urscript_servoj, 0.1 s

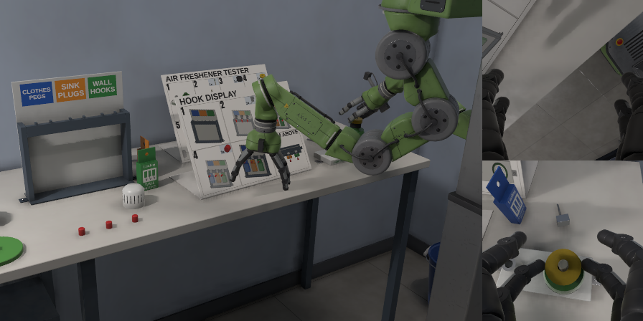R joints -12 -39 68 89 155 85 -115, 548 -97 146, 71 15 -69, 21 -98 0, 79, tips 19 -48 147, 18 47 147, -18 30 145, -18 -30 145. L joints 38 -34 70 82 69 -155 77, 350 397 76, 7 0 -100, -67 -74 -5, 126, tips 18 74 147, 18 -74 147, -18 -74 147, -18 74 147. Torso joints 729. Base. Camera -830 1150 691, 80 -47 -37, -49 -87 3
servoj([-0.2105, -0.6758, 1.1949, 1.5479, 2.7123, 1.4902, -2.0053]) # right
rq_move(96) # right
set_thumb([0.019, -0.048, 0.147]) # right
set_index([0.018, 0.047, 0.147]) # right
set_middle([-0.018, 0.030, 0.145]) # right
set_ring([-0.018, -0.030, 0.145]) # right
servoj([0.6682, -0.5864, 1.2257, 1.4344, 1.2065, -2.7132, 1.3490]) # left
rq_move(0) # left
set_thumb([0.018, 0.074, 0.147]) # left
set_index([0.018, -0.074, 0.147]) # left
set_middle([-0.018, -0.074, 0.147]) # left
set_ring([-0.018, 0.074, 0.147]) # left
set_torso([0.729])
set_base([0.000, 0.000, 0.0000])

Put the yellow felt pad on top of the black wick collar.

servoj([-0.2107, -0.6757, 1.1948, 1.5483, 2.7123, 1.4893, -2.0054]) # right
rq_move(76) # right
set_thumb([0.019, -0.052, 0.147]) # right
set_index([0.018, 0.052, 0.147]) # right
set_middle([-0.018, 0.048, 0.146]) # right
set_ring([-0.018, -0.047, 0.146]) # right
set_base([0.000, 0.000, 0.0001])
